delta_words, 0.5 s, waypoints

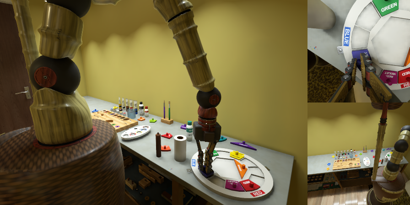R 188 397 521, -1 100 -1, 100 1 -8, 9. Base. Camera 446, -1 25 97, 100 3 0

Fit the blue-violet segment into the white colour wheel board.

R right 1 down 11 tipaway 0 close 9 B500500500
